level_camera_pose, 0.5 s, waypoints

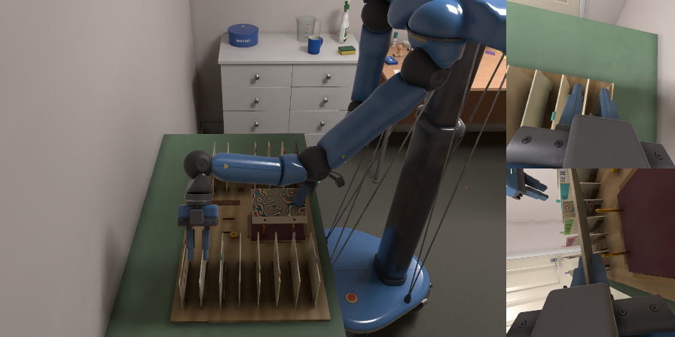R 138 857 912, -51 28 -82, -3 94 34, 6. L -135 782 647, 0 77 -64, -100 -1 -1, 26. Base. Camera 973, 0 62 79, 100 0 0
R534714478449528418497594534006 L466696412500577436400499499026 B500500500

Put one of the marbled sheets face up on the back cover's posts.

R535718479448526419499595531000
